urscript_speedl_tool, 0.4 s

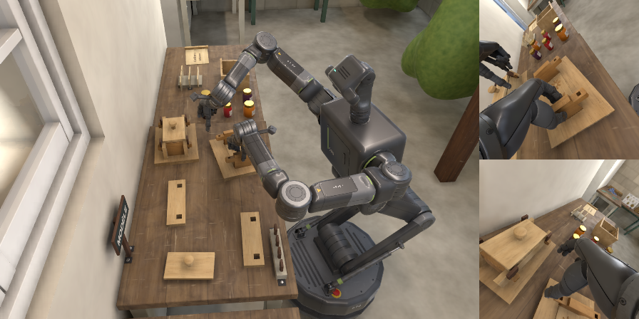R -153 905 1181, -20 98 -7, -34 0 94, 82, tips 15 -2 125, 24 95 126, 7 95 125, -10 40 66, -22 39 60. L 0 970 1040, 0 100 -6, 25 -6 -97, 13, tips 15 -33 124, 23 -61 125, 6 -60 125, -10 -43 56, -22 -42 51. Base. Camera 1035, -1 69 72, 100 1 0

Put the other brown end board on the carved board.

speedl(in_tool([0.000, -0.001, -0.001, 0.00, 0.00, 0.00]), a=5) # right
rq_move(36) # right
set_thumb([0.000, 0.000, 0.000]) # right
set_index([0.000, 0.000, 0.000]) # right
set_middle([0.000, 0.000, 0.000]) # right
set_ring([0.000, 0.000, 0.000]) # right
set_little([0.000, 0.000, 0.000]) # right
speedl(in_tool([-0.002, 0.010, 0.002, 0.12, 0.01, 0.00]), a=5) # left
rq_move(255) # left
set_thumb([0.000, 0.000, 0.000]) # left
set_index([0.000, 0.000, 0.000]) # left
set_middle([-0.001, 0.005, -0.002]) # left
set_ring([0.000, 0.000, 0.000]) # left
set_little([0.000, 0.000, 0.000]) # left
set_base([0.000, 0.000, 0.000])
